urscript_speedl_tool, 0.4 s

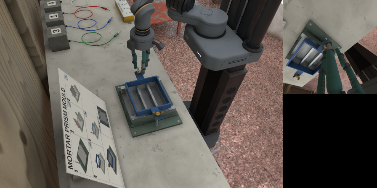R 11 777 819, 0 100 0, -22 0 97, 44. Base. Camera 894, 1 77 64, 100 -1 0

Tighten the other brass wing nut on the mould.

speedl(in_tool([0.058, -0.039, 0.001, 0.00, 0.00, 0.00]), a=5)
rq_move(167)
set_base([0.000, 0.000, 0.000])
